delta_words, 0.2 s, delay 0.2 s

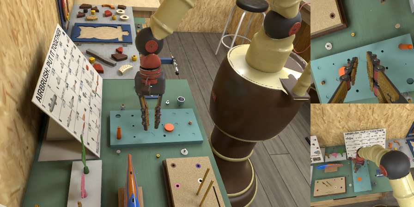R 48 629 576, 11 97 -22, -99 13 9, 21. Base. Camera 713, 7 68 73, 100 -10 0

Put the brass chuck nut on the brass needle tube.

R right 31 down 26 near 76 tipaway 11 ccw 9 tipleft 7 B500500500
